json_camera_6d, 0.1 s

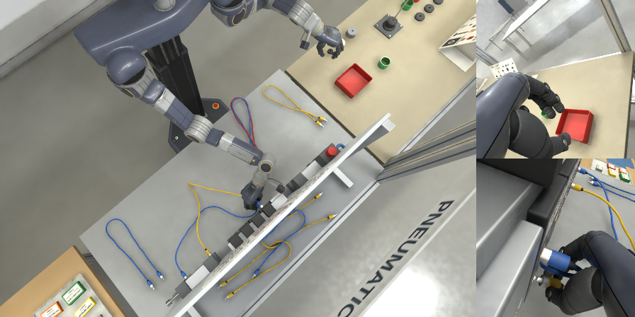R 78 202 1251, 21 51 84, -77 62 -19, 9, tips 11 35 124, 24 57 126, 7 61 125, -10 43 56, -22 42 51. L 364 -421 1155, 20 27 94, -96 -12 24, 27, tips 15 -26 124, 23 -68 125, 6 -68 125, -10 -40 66, -22 -39 60. Base. Camera 2173, 0 -24 -97
{"right": {"position": [0.078, 0.202, 1.251], "rotation": [0.610, 0.603, -0.515, -0.766, 0.616, -0.186], "gripper": 0.009, "thumb": [0.011, 0.035, 0.124], "index": [0.024, 0.057, 0.126], "middle": [0.007, 0.061, 0.125], "ring": [-0.010, 0.043, 0.056], "little": [-0.022, 0.042, 0.051]}, "left": {"position": [0.364, -0.421, 1.155], "rotation": [-0.178, 0.955, -0.237, -0.963, -0.119, 0.243], "gripper": 0.027, "thumb": [0.015, -0.026, 0.124], "index": [0.023, -0.068, 0.125], "middle": [0.006, -0.068, 0.125], "ring": [-0.010, -0.040, 0.066], "little": [-0.022, -0.039, 0.060]}, "base": [0.000, 0.000, 0.000]}

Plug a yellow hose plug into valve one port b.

{"right": {"position": [0.081, 0.202, 1.248], "rotation": [0.611, 0.600, -0.516, -0.764, 0.618, -0.185], "gripper": 0.000, "thumb": [0.018, 0.061, 0.114], "index": [0.022, 0.045, 0.121], "middle": [0.006, 0.048, 0.120], "ring": [-0.011, 0.043, 0.056], "little": [-0.021, 0.042, 0.051]}, "left": {"position": [0.364, -0.421, 1.156], "rotation": [-0.178, 0.955, -0.236, -0.963, -0.120, 0.242], "gripper": 0.027, "thumb": [0.015, -0.026, 0.124], "index": [0.023, -0.069, 0.125], "middle": [0.006, -0.069, 0.125], "ring": [-0.010, -0.041, 0.066], "little": [-0.021, -0.039, 0.060]}, "base": [0.000, 0.000, 0.000]}
